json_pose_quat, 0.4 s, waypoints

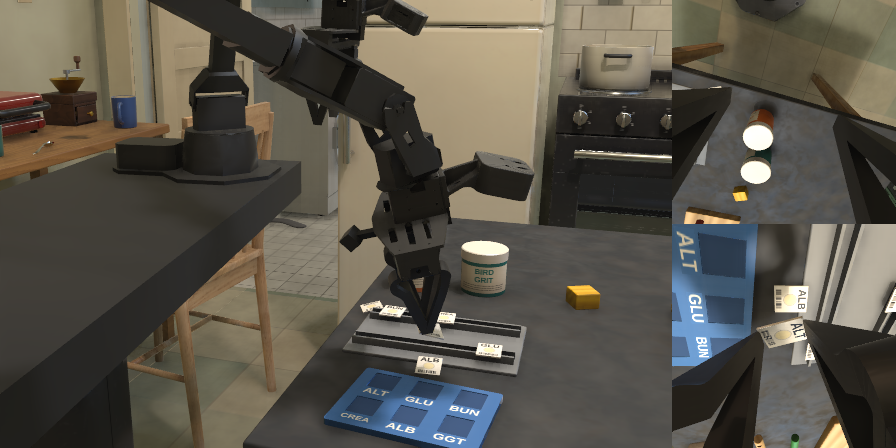R 486 -148 64, 20 15 -97, -21 97 11, 27. L 335 116 217, -5 1 -100, 7 100 1, 66. Camera 533 -812 338, -19 94 -27, 98 20 0
{"right": {"position": [0.486, -0.148, 0.064], "rotation": [0.110, -0.100, 0.987, 0.067], "gripper": 0.027}, "left": {"position": [0.335, 0.116, 0.217], "rotation": [0.025, -0.037, -0.999, -0.006], "gripper": 0.066}}

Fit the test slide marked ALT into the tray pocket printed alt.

{"right": {"position": [0.451, -0.173, 0.042], "rotation": [0.025, 0.098, 0.995, 0.027], "gripper": 0.022}, "left": {"position": [0.336, 0.116, 0.217]}}
